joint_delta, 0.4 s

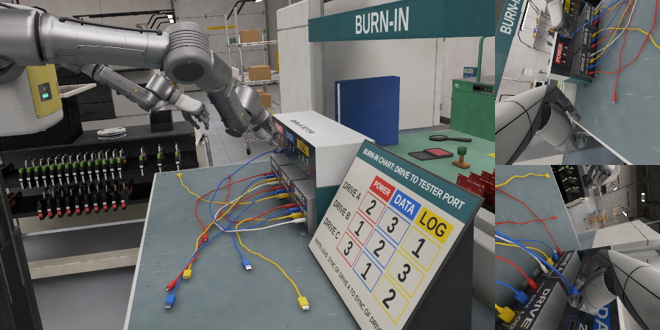R joints 86 10 -113 65 26 -14 37, 733 206 183, 59 -1 -81, 1 100 0, 3, tips 16 36 134, 17 63 136, 7 49 67, -11 47 60. L joints -18 88 -18 113 16 -21 22, 509 588 206, 34 46 -82, -80 59 0, 15, tips 15 -29 134, 17 -72 135, 7 -47 80, -11 -43 71. Torso joints 908. Base. Camera 458 -1121 523, 12 95 -28, 99 -15 -7

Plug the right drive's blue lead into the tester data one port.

R503494492483512514496497t504520493i504479491m500500500r500499500 L505500496499502500499501t500500500i500499500m500500500r500500499
